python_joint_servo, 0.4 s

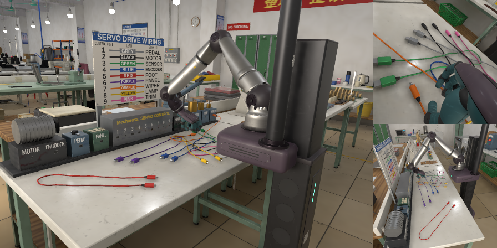R joints 19 52 27 90 135 -82 6, 479 -108 31, 10 -21 -97, -90 -44 0, 16, tips 17 25 106, 17 68 108, 7 43 74, -10 40 66, -21 39 60. Torso joints 649. Base. Camera -344 893 403, 63 -74 -25, -75 -66 4
arm.servo_j([0.339, 0.916, 0.479, 1.577, 2.361, -1.434, 0.110])
arm.gripper.move(0.016)
arm.move_thumb(0.017, 0.025, 0.106)
arm.move_index(0.017, 0.068, 0.108)
arm.move_middle(0.007, 0.043, 0.074)
arm.move_ring(-0.010, 0.040, 0.066)
arm.move_little(-0.021, 0.039, 0.060)
torso.move(0.649)
base.move(0.000, 0.000, 0.000)

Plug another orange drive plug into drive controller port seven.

arm.servo_j([0.359, 1.006, 0.436, 1.472, 2.357, -1.433, 0.121])
arm.gripper.move(0.017)
arm.move_thumb(0.017, 0.024, 0.106)
arm.move_index(0.017, 0.070, 0.108)
arm.move_ring(-0.010, 0.041, 0.066)
arm.move_little(-0.021, 0.040, 0.059)
